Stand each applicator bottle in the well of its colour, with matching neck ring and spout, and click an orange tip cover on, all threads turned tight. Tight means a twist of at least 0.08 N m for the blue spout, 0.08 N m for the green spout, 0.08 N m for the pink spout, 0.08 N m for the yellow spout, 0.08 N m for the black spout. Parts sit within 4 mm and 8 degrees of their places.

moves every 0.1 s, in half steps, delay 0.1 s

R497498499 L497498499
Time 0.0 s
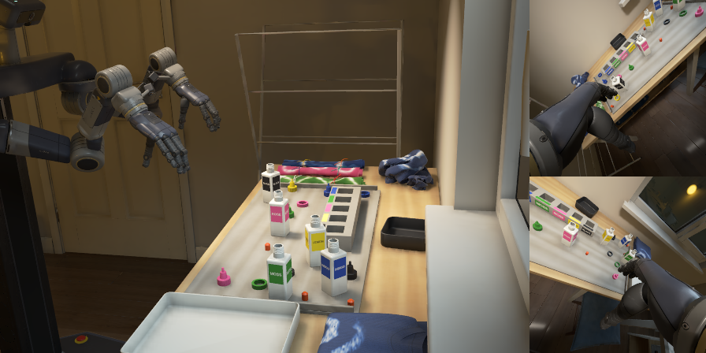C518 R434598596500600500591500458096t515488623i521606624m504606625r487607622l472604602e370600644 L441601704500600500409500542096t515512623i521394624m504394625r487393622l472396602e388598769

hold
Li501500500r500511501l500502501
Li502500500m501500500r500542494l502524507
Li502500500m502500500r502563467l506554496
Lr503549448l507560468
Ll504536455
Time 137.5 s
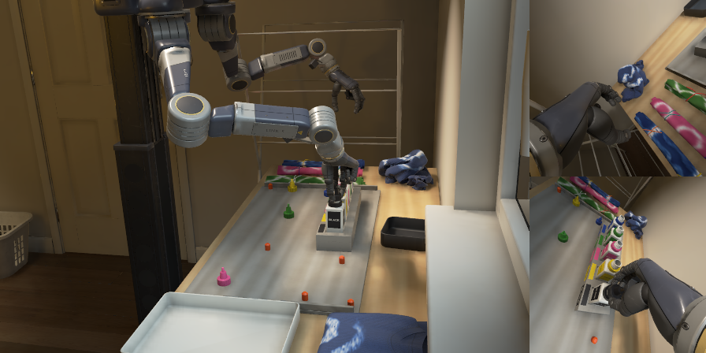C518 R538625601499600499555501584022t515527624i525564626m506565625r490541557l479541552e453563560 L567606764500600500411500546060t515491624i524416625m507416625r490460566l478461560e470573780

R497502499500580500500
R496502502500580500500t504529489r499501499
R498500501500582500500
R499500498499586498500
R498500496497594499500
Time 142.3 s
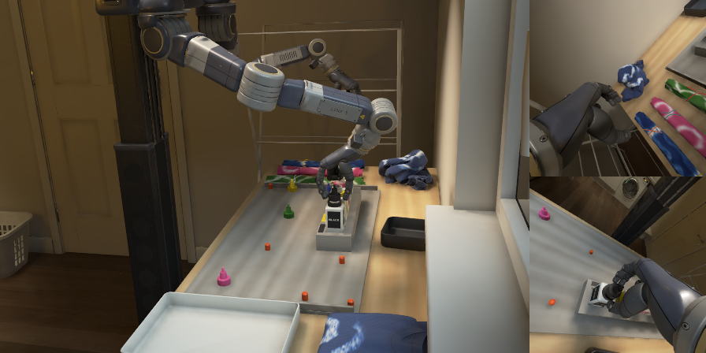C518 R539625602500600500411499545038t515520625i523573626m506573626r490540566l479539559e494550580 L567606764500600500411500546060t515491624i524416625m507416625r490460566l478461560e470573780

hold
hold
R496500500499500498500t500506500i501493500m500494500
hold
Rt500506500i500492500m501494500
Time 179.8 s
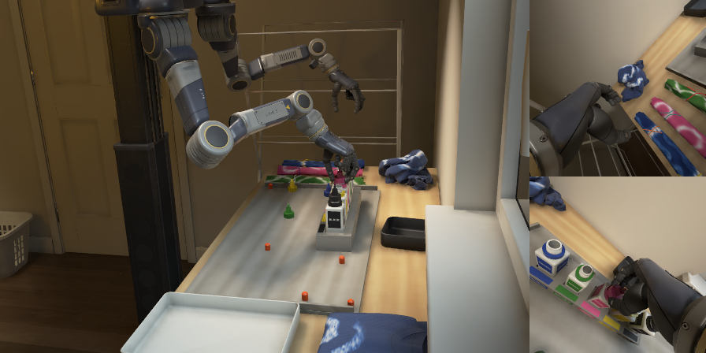C518 R546625636500600501599501483022t515528625i523563626m505565625r490543556l478542550e463584584 L567606764500600500411500546060t515491624i524416625m507416625r490460566l478461560e471573780

R496500497498538501500
R499500498500538500500
R497500499500538500500
R497500499498548501500
R497500499498564501500e545494544
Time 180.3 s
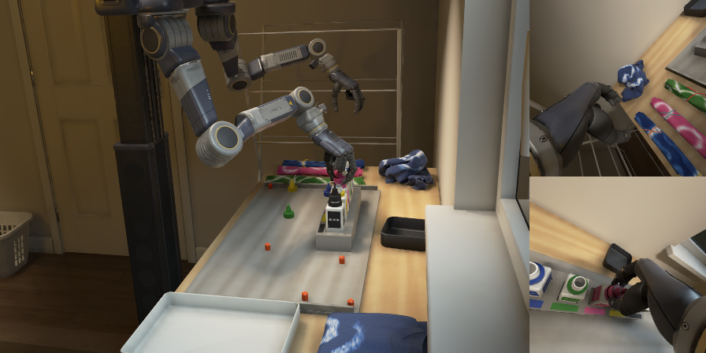C518 R546625636500600501585501448021t514528624i523563626m505565625r490543556l478542550e468586592 L567606764500600500411500546060t515491624i524416625m507416625r490460566l478461560e470573780

R497500499500556500500
R496500497500536500500
R495500498500522500500
R495500498500518500500t510533487
R496500497500518500500
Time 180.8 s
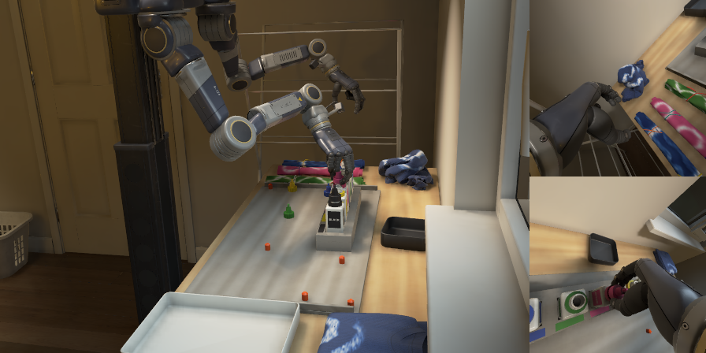C518 R546625636500600500559500420021t510528624i524562625m505566626r490543556l478542550e475585601 L567606764500600500411500546060t515491624i524416625m507416625r490460566l478461560e470573780

R496500497500520500500
R497500499500524500500
R497500499500528500500t512533486m500482492
R496500497500522500500
R496500497500510500500i498486495
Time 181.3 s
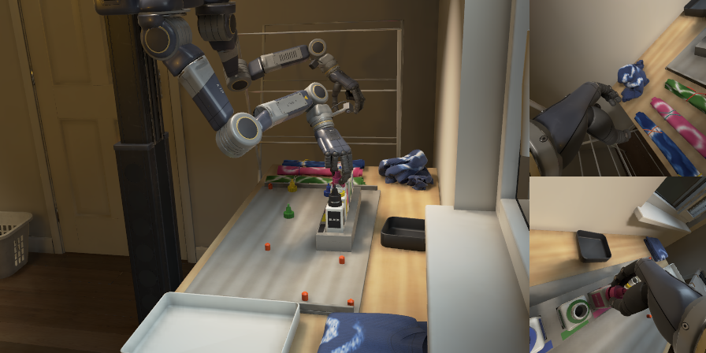C518 R546625636500600500541500409020t514528624i523560625m506566626r490543556l478542550e479584605 L567606764500600500411500546060t515491624i524416625m507416625r490460566l478461560e470573780

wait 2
Rt505522493i498491497m500487495
Rt501505499i499498499m500497499
Rt500499500i500501500m500501500
R497502499500494500500t500498500i500502500m499502500
R497502499500466500500t501498500i500503500m500503500e485504474
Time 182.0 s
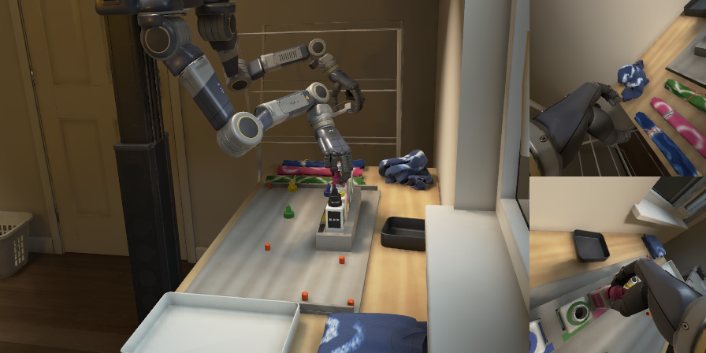C518 R546625636500600500540500408024t513526624i524561625m506568626r490543556l478542550e479584606 L567606764500600500411500546060t515491624i524416625m507416625r490460566l478461560e470573780

R496500497500438500500t501496500i500507500m500505500r500499501l500500501
R498498496500426500500t501494500i500510500m500506500r500498504l500498504
R498498496502428499500t501496500m500502499l501497504e456506449
R497498499502454499500r500499506l500499504
Rm500499500l500500502
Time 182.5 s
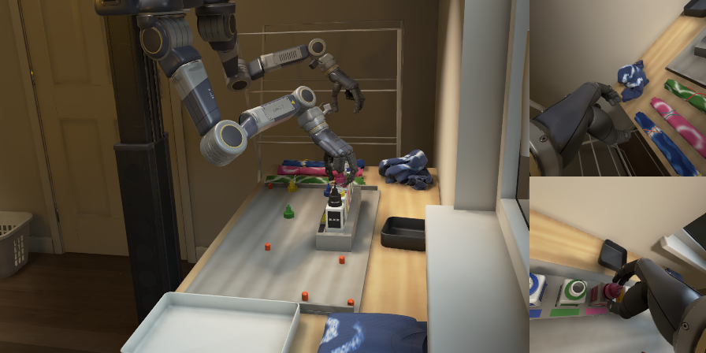C518 R545626636500600500583500444037t515521624i524572625m506574625r490541560l478539554e470586595 L567606764500600500411500546060t515491624i524416625m507416625r490460566l478461560e470573780

R498500501500498500500r500500504l500500502
hold
Rt500505500i500497500m500496500r500499503l501499504
R498498496i500496500m500495500
R500498496500502500500t500505500m500495500
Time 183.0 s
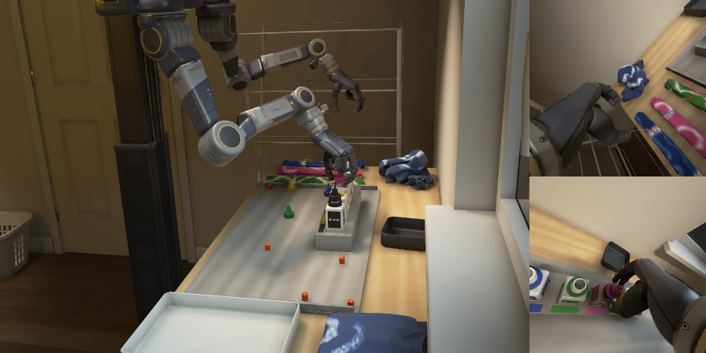C518 R546626636500600500584500446033t515523624i524571625m506571626r490540566l479539559e469586593 L567606764500600500411500546060t515491625i524416625m507416625r490460566l478461560e471573780

Rt500504500i500496500m500495500
Rt500504500i500496500m500495500
Rt500499500i500499500m500494500
R497500499500502500500i499501500m500494500
Rm500494500
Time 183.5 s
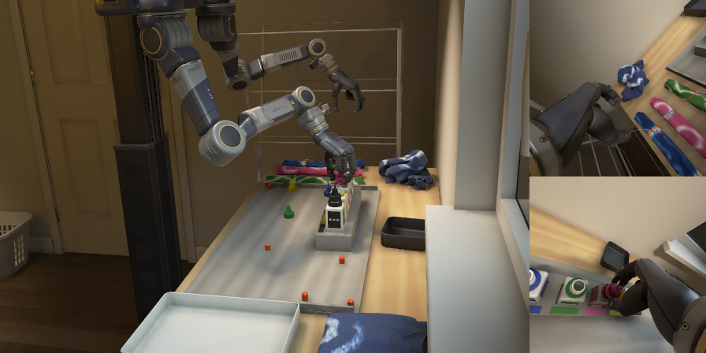C518 R546626636499600500584500446026t515525625i524568625m506563626r490540566l479539560e469586594 L567606764500600500411500546060t515491624i524416625m507416625r490460566l478461560e471573780

R497498499500504500500t501512497i499496499m500497498r500500499l500501499
R497498499499514498500t502519495i499492498m500496496r500500497l501500497
R497500499499524498500m500495497l501500497
R497500499502528499500t502518495i499491498m500492496r500500497l501500497
R497498499500528500500t504520494i499490497m499490496r500500497l501500497
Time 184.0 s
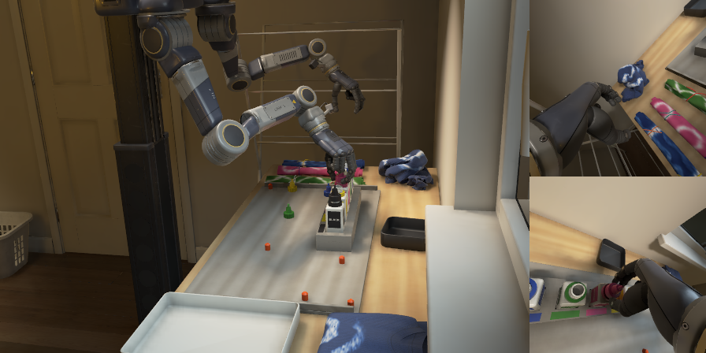C518 R546626636500600500576500435022t513528624i523567625m506562625r490540564l479539557e471586596 L567606764500600500411500546060t515491624i524416625m507416625r490460566l478461560e471573780

R497498499500528500500t505523493i499488497m499488495r500500497
R499498498500526500500t507526491i498487496m499487494r500500497l500500498
R497500499500516500500t507528490i497485496m500489495r500500497l500500498
Rt508529489i497484495m500489495
Rt509529488i497482494m500487494r500501498l500501498
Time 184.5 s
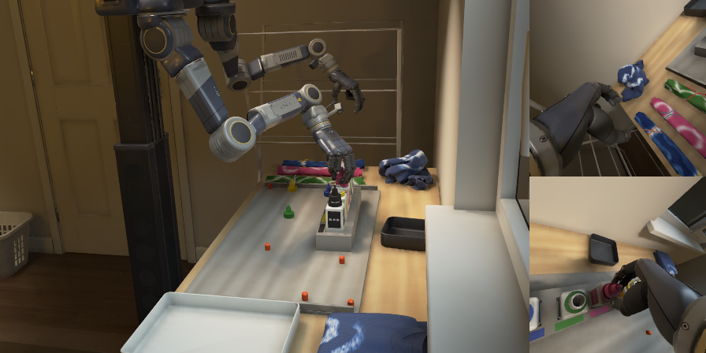C518 R546626636500600500561500421017t511531623i524567625m506559624r491539559l479539553e475586601 L567606764500600500411500546060t515491625i524416625m507416625r490460566l478461560e471573780

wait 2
R499500498t510529488r499501499l500501499
R499500498500506500500
R499500498500516500500
R499500498500524500500t510529488r500502499l500501500
R499500498500526500500
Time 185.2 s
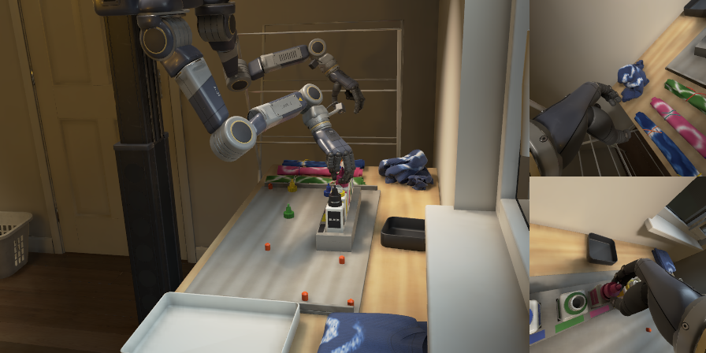C518 R546626636500600500557500418017t512531623i525566625m507559624r490541557l479541551e476585602 L567606764500600500411500546060t515491624i524416625m507416625r490460566l478461560e471573780

R499500498500522500500t512529488i496482494
Re511492503
Rt515529488
Rt512526489i498479492m499496499
hold
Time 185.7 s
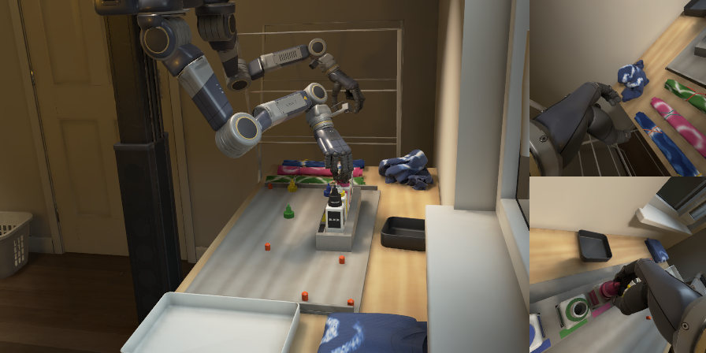C518 R545626636499600500545500411007t513535622i523566625m506547619r490543556l478542551e479584604 L567606764500600500411500546060t515491624i524416625m507416625r490460566l478461560e471573780

R499500498
hold
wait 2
Rt507515495i498487497
Rt501503500i500498500
Rt500499500i500501500m500501500
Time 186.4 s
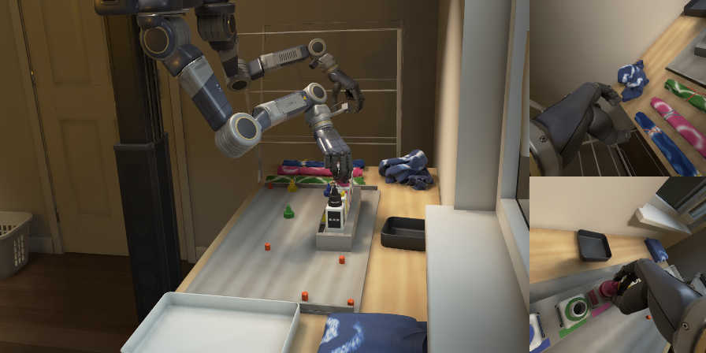C518 R545625636500600500545500411006t514535623i524567626m505546619r490543556l478542551e479584605 L567606764500600500411500546060t515491624i524416625m507416625r490460566l478461560e471573780

Rt500498499i500502499m500503500
Rt501497499i500503499m500505500
Rt502494500i500506500m500511502r500499501l500499501
Rt502488501i500509500m500519504r500497503l500500503
Rt503487502i499505501m501518505r500498506l500499504
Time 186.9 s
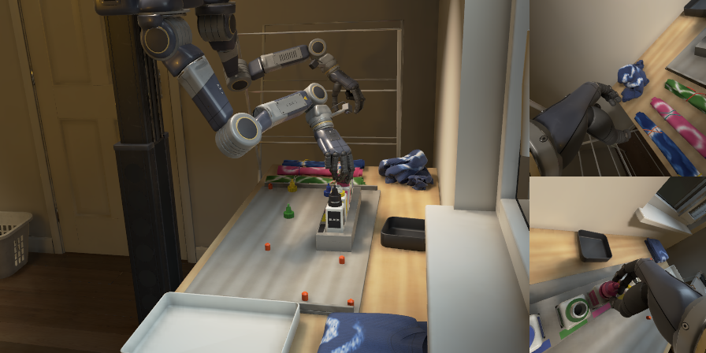C518 R545626636500600500545500411021t513528623i524572625m505555620r490542557l478541552e479584605 L567606764500600500411500546060t515491624i524416625m507416625r490460566l478461560e471573780

Rt502492501i499499500m501513503r500499504l501497504
Rt500499501m501506502r500500503l501498504
Rm500503501r500500502l501499504
Rr500500502
Rr500500502
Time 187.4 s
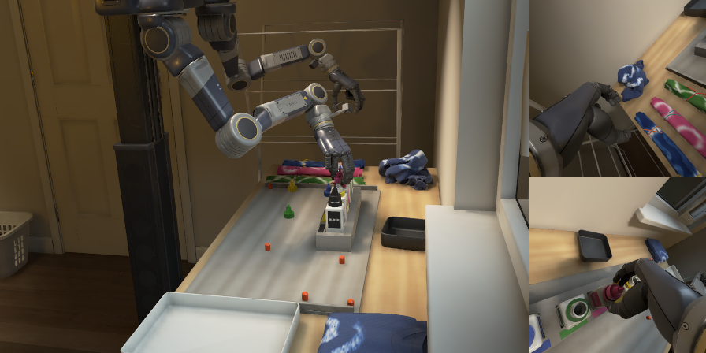C518 R545626636500600500545500411038t515520625i523573625m506572625r490540563l479539558e479584605 L567606764500600500411500546060t515491624i524416625m507416625r490460566l478461560e470573780

Rr500500502
Rr500500502
hold
hold
R499498498
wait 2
R499498498
R501498497502498499500
hold
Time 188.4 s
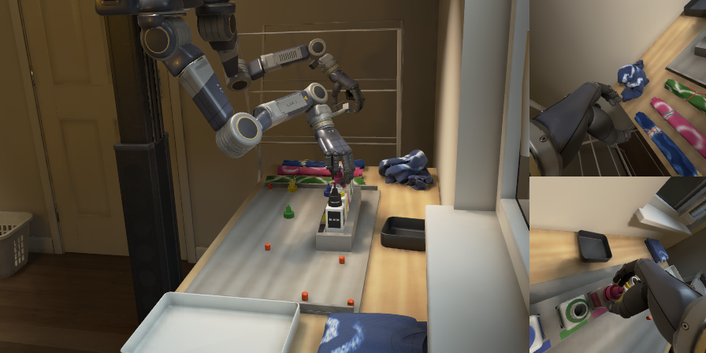C518 R546625636500600500545500411038t515520625i523573625m506572625r490540566l479539559e479584605 L567606764500600500411500546060t515491624i524416625m507416625r490460566l478461560e470573780

R497500499499494498500
R497500499499470498500
R499500498500442500500
R498498496500430500500e457508450
R496498497502434499500
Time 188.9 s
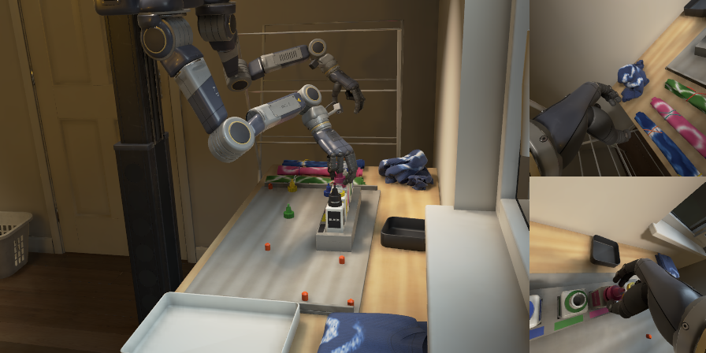C518 R546626636500600500570500429038t515520625i523573625m506572625r490540566l479539559e474586600 L567606764500600500411500546060t515491624i524416625m507416625r490460566l478461560e470573780

R497498499502458499500
hold
hold
R497500499
Rt500506499i500497500m500496500
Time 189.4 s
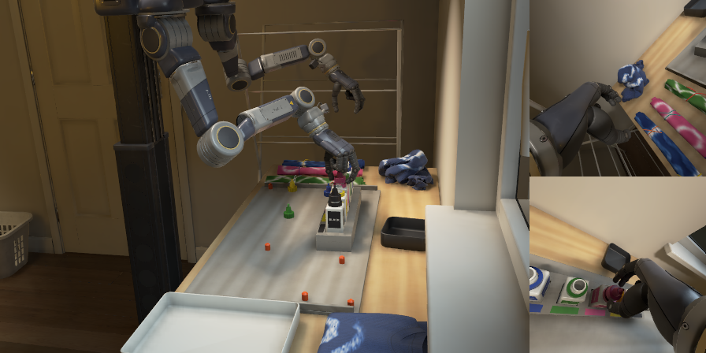C518 R546625636500600501586500449038t515520625i523573625m506572625r490540566l479539559e468586594 L567606764500600500411500546060t515491624i524416625m507416625r490460566l478461560e470573780

R495500498i500496500
R495500498498502501500t500505500i500496500m500496500
R496500497t500503500i500496500m500496500
Rt500503500i500496500m500496500
Rt500499500i500501500m500496500
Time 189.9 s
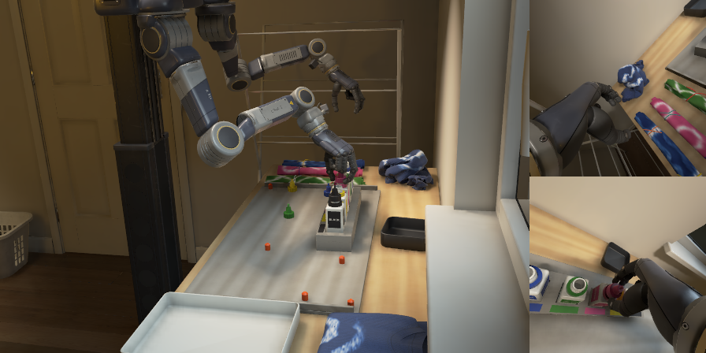C518 R546626636500600500585500448027t515526624i523568625m506567625r490540566l479539559e468587594 L567606764500600500411500546060t515491624i524416625m507416625r490460566l478461560e470573780

Rm500498500
R496500497500502500500t501512497i500495499m500496498r500500499l500500499
R496500497500504500500t502523493i499489497m500492496r500500497l500500497
R497500499500514500500t501515497i499493499m500495498l501500497
R497498499500526500500t501516496i499491498m500493498r500500497
R497498499500530500500t502519494i499490497m500492497r500500497l501501497
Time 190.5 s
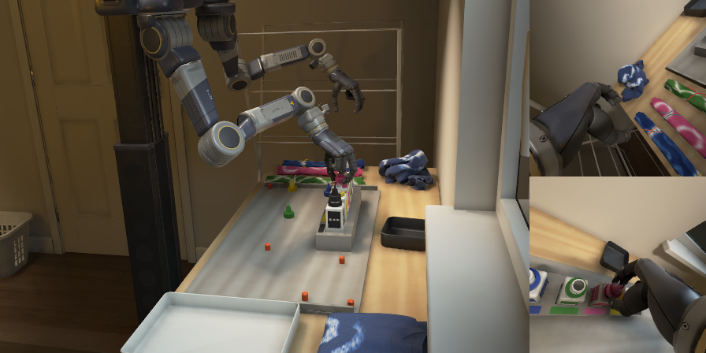C518 R546626636500600500582500443023t515528624i524567625m506564625r490540563l479539557e469587595 L567606764500600500411500546060t515491624i524416625m507416625r490460566l478461560e470573780

R497500499500528500500t504522493i498488497m500490496
R497500499500526500500t506525491i498487496m499488495r500500497l500500498e522492513
R496498497500524500500t508528490i497486496m499486494r500501497l500500498
R498498496500516500500t510529488i497486495
Rt511529488r500501498l500501498
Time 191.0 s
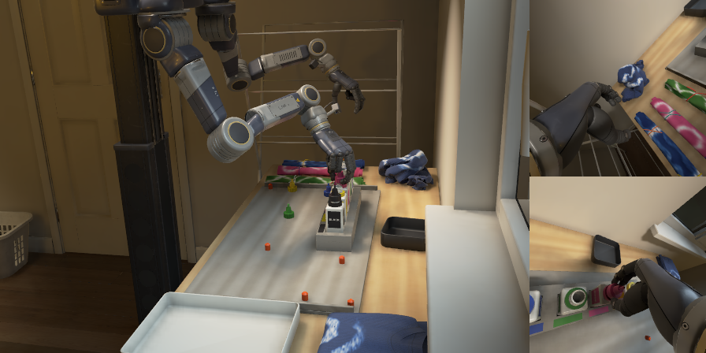C518 R546626636500600500565500424021t510529623i524566625m506565625r491540559l479540553e474586600 L567606764500600500411500546060t515491624i524416625m507416625r490460566l478461560e470573780

Rt512530488m499485493
hold
Rt510523492i498489497m500489495r499501499l500501500
R496498497500500500500t503508498i499496499m500496499r500501500l500500501
R496498497500498500500t500499500i500501500m500501500r500500501
R497498499502496499500t500498500i500502500m500502500l500499500
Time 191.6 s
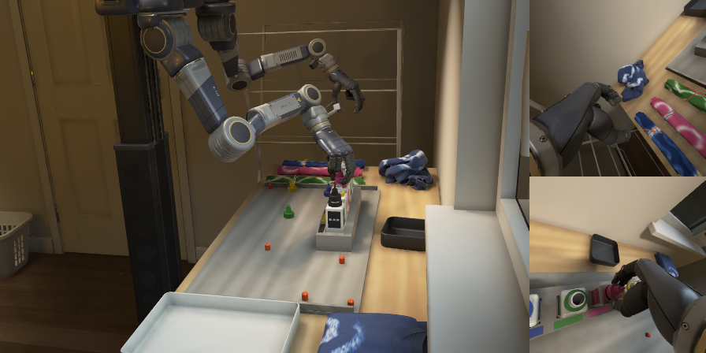C518 R546626636499600500564500423023t509528623i524566625m506565625r490542557l478541552e475585600 L567606764500600500411500546060t515491625i524416625m507416625r490460566l478461560e470573780

R497496499502490499500t501498500i500504500m500503500r500499500
R497486499500466500500t501497500i500504500m500504500
R497476499500440500500t503489500i500511500m500510500r500500502l500500503e471498456
R497464499500418500500t504491500i499508500m500509500r499501505l501499503e464490438
R496454497500408500500r500499506e465482432
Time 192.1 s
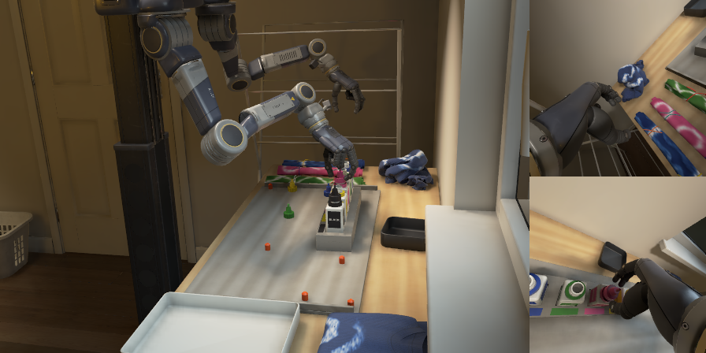C518 R546622636499600500586501449041t511519624i524576625m506574625r490541559l478540554e470586595 L567606764500600500411500546060t515491624i524416625m507416625r490460566l478461560e470573780

R491454500502434499500t502498500l501499504e481482449
R485460506502466499500t502499501m500501500r500499503l500500504
R465474516500464500500
R443492525500446500500r500500502
R429514532500432500500l500500501e446492460
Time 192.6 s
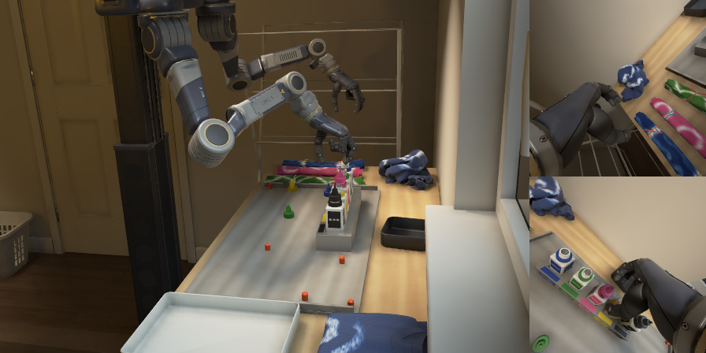C518 R540613638500600499600500502048t515515624i523578625m506578625r490540565l479539559e464582582 L567606764500600500411500546060t515491624i524416625m507416625r490460566l478461560e470573780

R424532532500428500500r500501501e451480453
R427548528500430500500e460474453
R430560529501432502500e477468455
R434570529501434502500
R438578527501438502500
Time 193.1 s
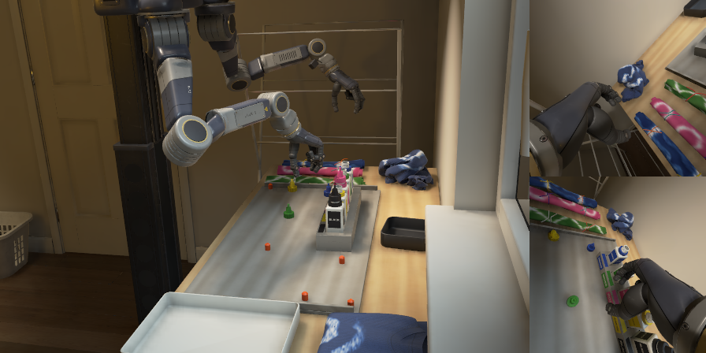C518 R523622647500600499581500558048t515515625i523578625m506578625r490540566l478539559e452577571 L567606764500600500411500546060t515491625i524416625m507416625r490460566l478461560e471573780

R444586522500446500500
R455588517500456500500
R471576510500472500500
R488554504
R496528500
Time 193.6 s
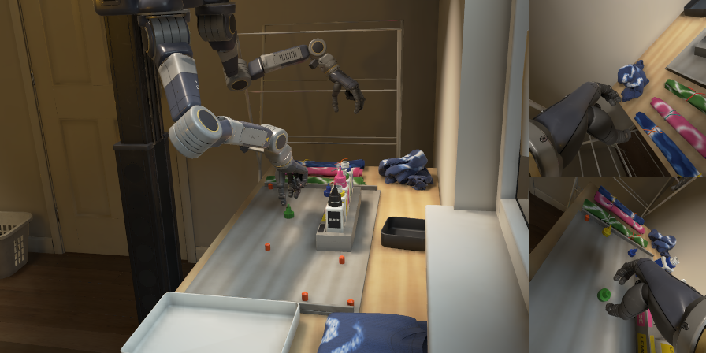C518 R510646653500600499547500588048t515515625i523578625m506578625r490540566l478539559e458571567 L567606764500600500411500546060t515491624i524416625m507416625r490460566l478461560e471573780

hold
R497500499500498500500
hold
hold
R497514499502502499500t500505500i500496501m500496500
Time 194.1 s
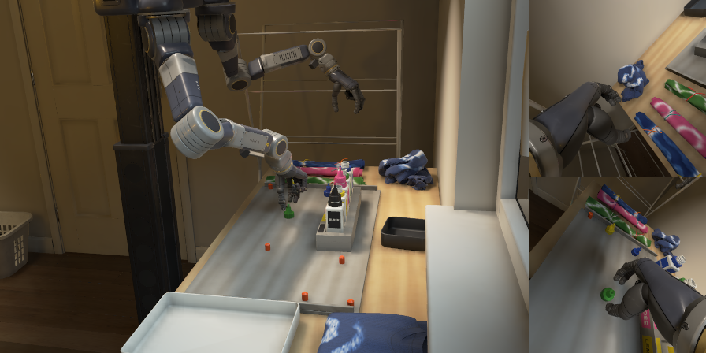C518 R509648653500600499546500589048t515515625i523578625m506578625r490540566l478539559e458572568 L567606764500600500411500546060t515491625i524416625m507416625r490460566l478461560e470573780

R497530499m500495500
R497534499t500505500i500496500m500495500
R497528499t500505500i500494500m500495500
R497518499t500504500i500494500m500495500
R497510499t500504500i500495500m500495500
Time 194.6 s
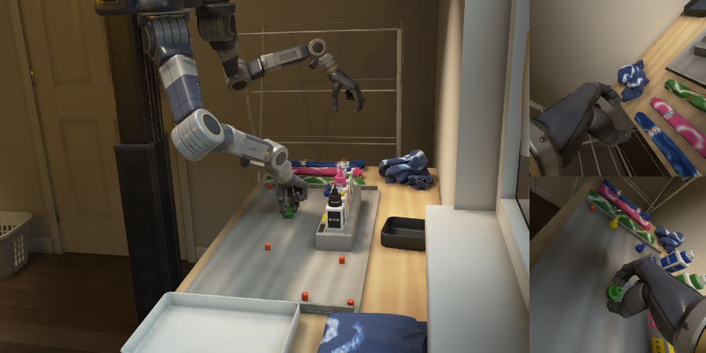C518 R509656653500600500547500588034t515522625i523571626m506571625r490540566l478539559e458574570 L567606764500600500411500546060t515491624i524416625m507416625r490460566l478461560e471573780

Rt500505500i500494500m500495500
Rt500505500i500494500m500495500
Rt500500499i500497500m501500500
R499500498t500507498i500498499m500498499r500500499
Rt501513497i499496498m500496498r500500497l501501498
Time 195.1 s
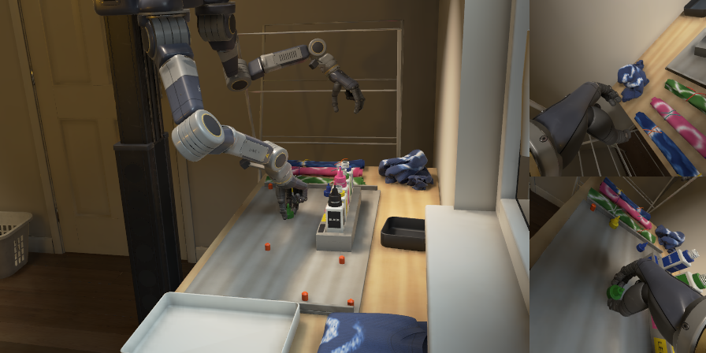C518 R509656653500600500547500588027t515524625i524565626m506566626r490540566l478539559e458574570 L567606764500600500411500546060t515491625i524416625m507416625r490460566l478461560e471573780

R499496498t501517496i499494498m499494498
R499478498500498500500t501515497i499493498r500500497l501500497
R504454498500494500500i499492498m500493498r500500497l500500498
R520430499500482500500r500500497l500500498
R538412501501466502500r500500497l500500498
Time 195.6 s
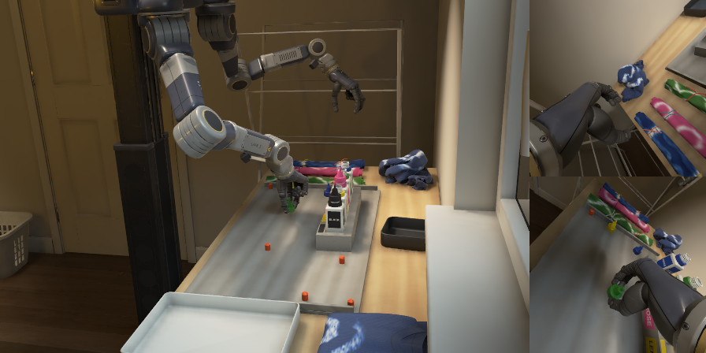C518 R511650653500600500544500590024t515527624i524566625m506566625r490540562l479540556e460572569 L567606764500600500411500546060t515491624i524416625m507416625r490460566l478461560e471573780

R555408501501454502500
R564414503500446500500r500500497l500501498
R569420503500440500500
R572426504501436502500t502514496r499501498l500501498
R576436504503434501500
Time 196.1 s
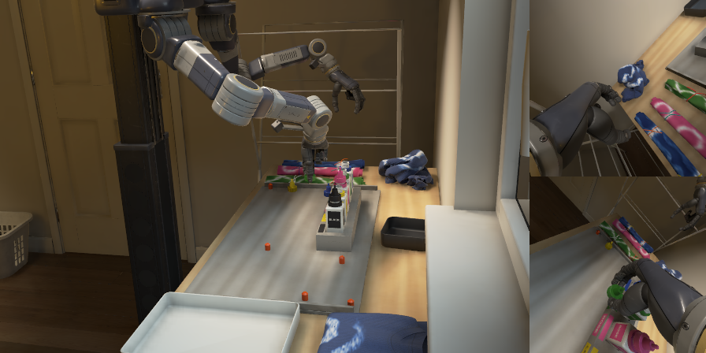C518 R528626653500600499496501600024t515527625i524566625m506566625r490540558l479541553e482555570 L567606764500600500411500546060t515491624i524416625m507416625r490460566l478461560e471573780

R576448504502432499500
R571468502500436500500r500501499l500501499
R564484501500442500500e571470608
R545504500500458500500
R525522496499476498500r500502499
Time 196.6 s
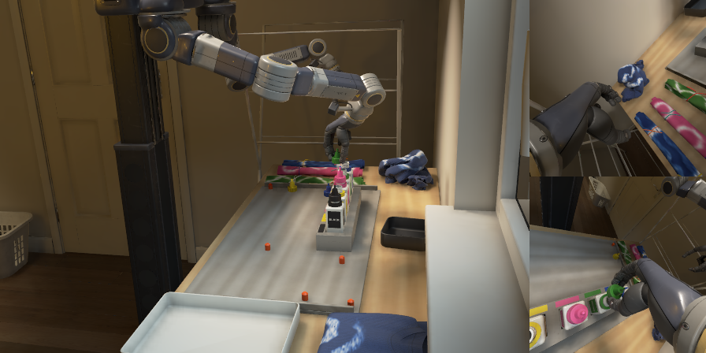C518 R548617655499600501442499581024t516527624i524566625m506566625r490542556l478542551e503548593 L567606764500600500411500546060t515491624i524416625m507416625r490460566l478461560e470573780

R508524494499490498500
R500510496
hold
hold
hold
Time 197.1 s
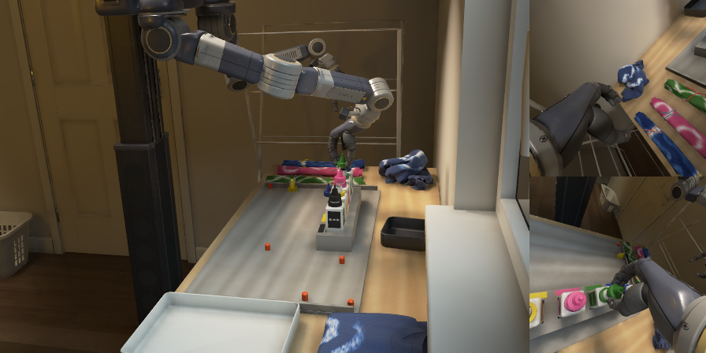C518 R550620654499600500436499577024t516527624i524566625m506566625r490543556l478542551e506548602 L567606764500600500411500546060t515491624i524416625m507416625r490460566l478461560e470573780

R496502497499498498500t501517495i499491497m499492496
R498508496t502527491i498486496m499487495r500500501
R498512496t503529489i498485495m499486494
R496510497t503530489
R495510498t502529489i497485495r500500499
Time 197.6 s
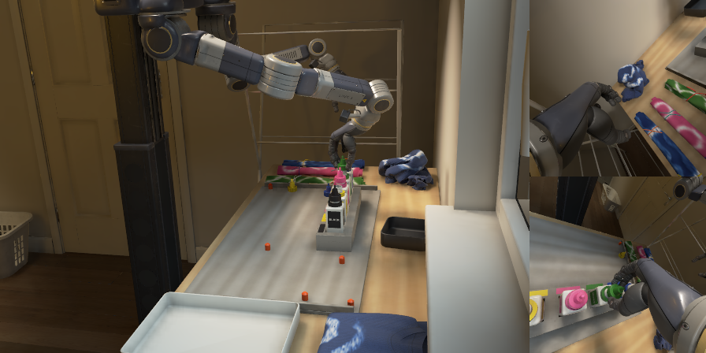C518 R550622654500600500435500576022t516528624i524565625m505565625r490543556l478542551e506549603 L567606764500600500411500546060t515491624i524416625m507416625r490460566l478461560e470573780

R496510500i497484495
R497506499500504500500
R497500499500508500500
R496502497500520500500
R496502497500536500500
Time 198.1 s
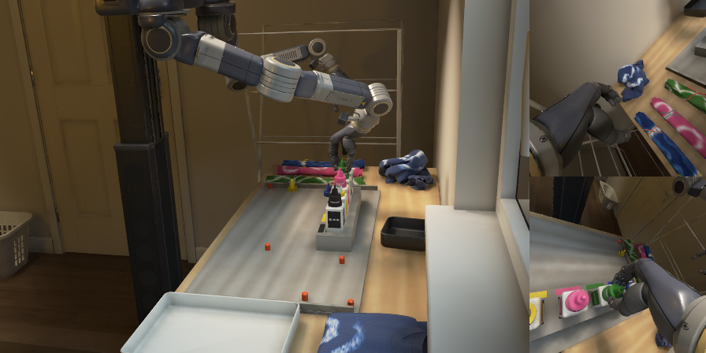C518 R550624654500600500439500579022t516528624i524565625m505565625r490543556l478542551e505550603 L567606764500600500411500546060t515491624i524416625m507416625r490460566l478461560e470573780

R496502497499566498500e466510425
R496502497499592498500
R496502497500602500500e445508409
R499500498502600499500e458486427
R497500499502586499500e478466448
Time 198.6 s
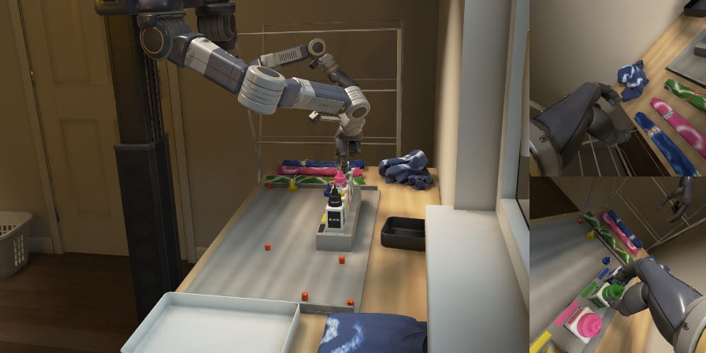C518 R550624654500600499498501600022t516528624i524565625m505565625r490543556l478542551e495553583 L567606764500600500411500546060t515491624i524416625m507416625r490460566l478461560e470573780

R497502499500570500500
R497502499500560500500
R496502497500554500500e502472490
R496502497500552500500t501529490m501487495e493508495
R496502497500554500500
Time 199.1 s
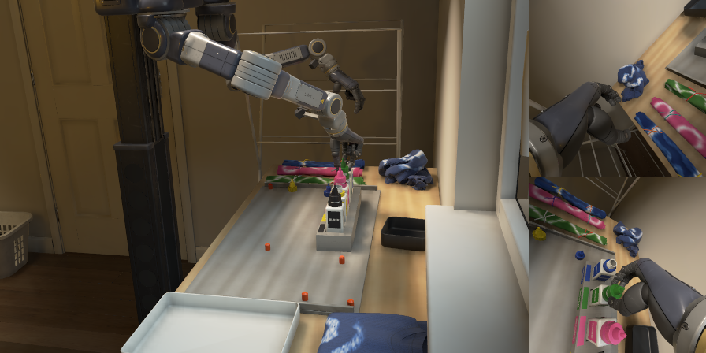C518 R550624654499600500560501580022t516528624i524565625m505565625r490543556l478542551e493543575 L567606764500600500411500546060t515491624i524416625m507416625r490460566l478461560e470573780

R496502497500556500500
R497502499498566501500
R499502498497584499500
R499502498497600499500
R499502498497606499500e511564575
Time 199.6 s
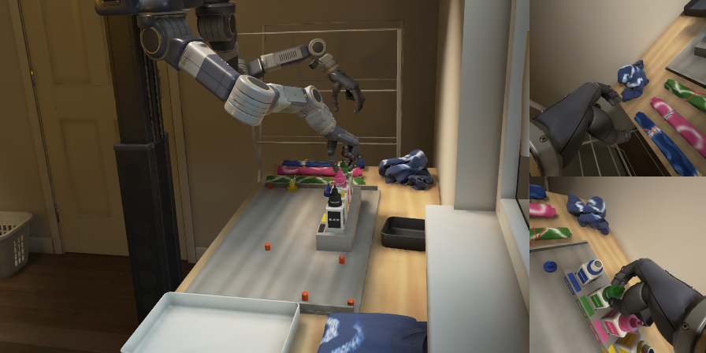C518 R550624654499600500595501531022t514527624i524564625m506565625r490543556l478542551e488557577 L567606764500600500411500546060t515491624i524416625m507416625r490460566l478461560e470573780

R498502496497608499500
R498502496498608501500e530532597
R496502497498608501500e536514601
R495502496498606501500e536500601
R495502496498586501500
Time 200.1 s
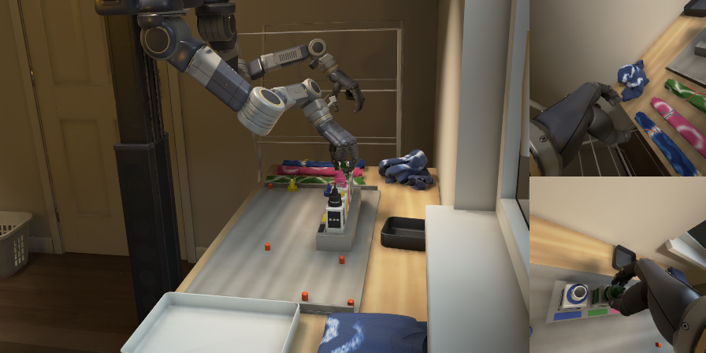C518 R550624654500600501571500429022t514527624i524564625m506565625r490543556l478542551e494569601 L567606764500600500411500546060t515491624i524416625m507416625r490460566l478461560e470573780

R494502496498546501500t504530489
hold
hold
R496502497
Rt502517495i499492497m500492497
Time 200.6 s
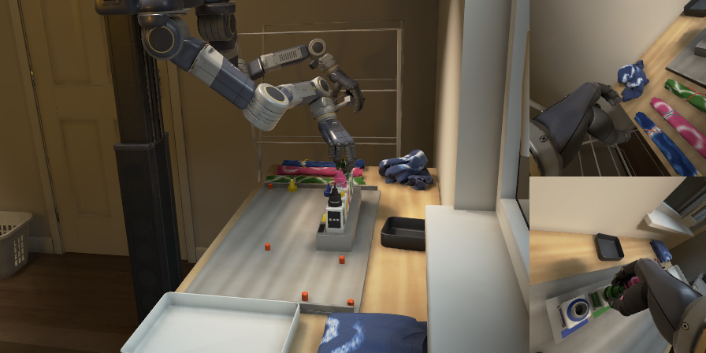C518 R550624654500600500547500411022t514527624i524564625m506565625r490543556l478542551e497569611 L567606764500600500411500546060t515491625i524416625m507416625r490460566l478461560e470573780

R496502497t500502500i500499500m500499500
Rt500499500i500501500m500501500
Rt499498500i500503500m500503500
R496502497500478500500t499497500i500504500m500504500
R498500496500436500500t500494499i500507500m500507500r500499502l500499501e488498441
R498498496500406500500t501496499i499505500m500505500r500498504l501498503
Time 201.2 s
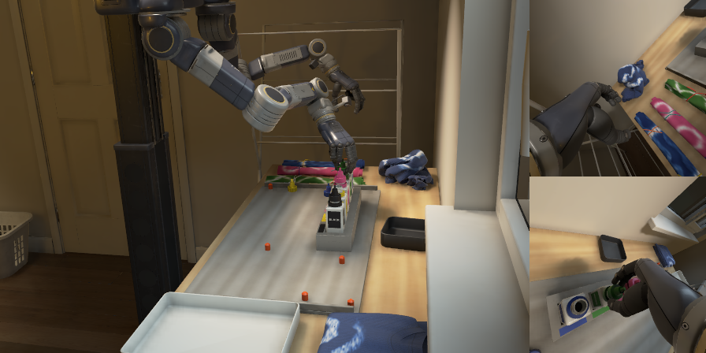C518 R550625654500600500558500418031t514523625i524569625m506569625r490543556l478542551e496569610 L567606764500600500411500546060t515491624i524416625m507416625r490460566l478461560e470573780

R495498496500396500500t501498500r500497505l501498506e475482403
R495498498500396500500r500499506l500500504
R497498499500396500500t500501500l500500502e475460412
R500498500501396502500r500500504l500500502
R499500498501398502500e496432435
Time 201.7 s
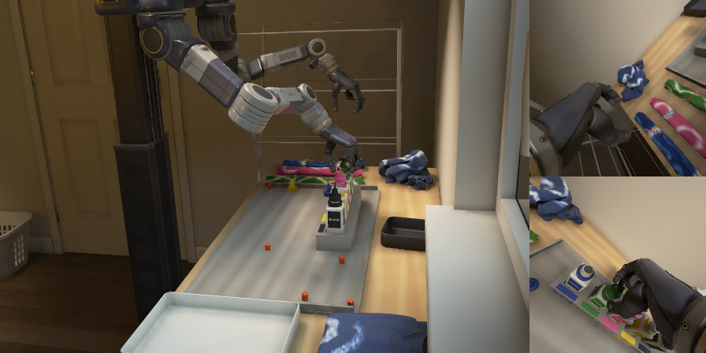C518 R550625654500600499600501503038t515520624i523573625m506573625r490541563l478540557e490563585 L567606764500600500411500546060t515491624i524416625m507416625r490460566l478461560e470573780

R499498498502406499500l500500502
R501496497502424499500r500500501
R501496497503440501500
R502496499503448501500l501499501
R502496499502450499500
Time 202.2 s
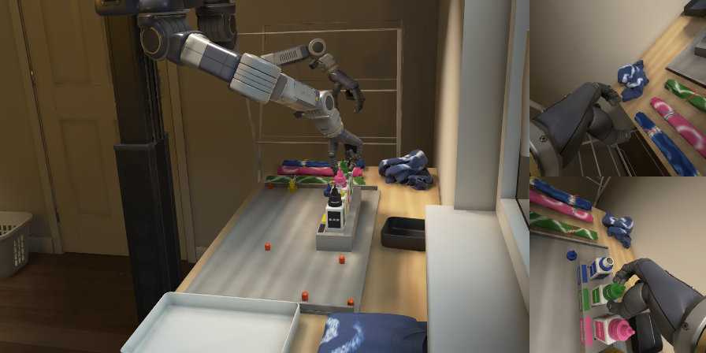C518 R550625654499600499571501570037t515521624i523573625m506573625r490540566l478540559e492544575 L567606764500600500411500546060t515491624i524416625m507416625r490460566l478461560e470573780

R500496500499448498500
R497498499500444500500
R497498499500438500500
R496498502502424499500e504564543
R496500502502408499500
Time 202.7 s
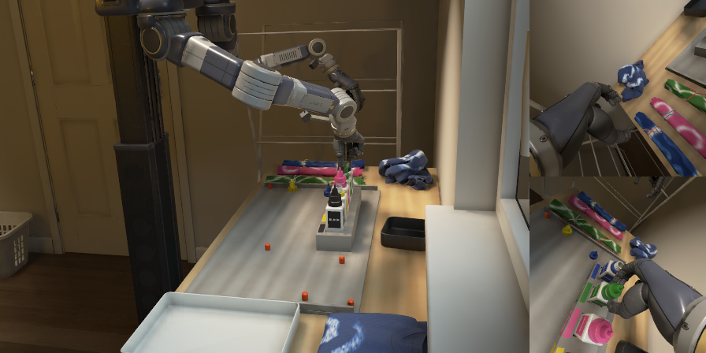C518 R551624654500600499525501597037t515521624i523573625m506573625r490540566l479539560e492549577 L567606764500600500411500546060t515491624i524416625m507416625r490460566l478461560e470573780

R496502500500400500500
R497498499500400500500
R497496499500434500500
R496498500500476500500
R495498496
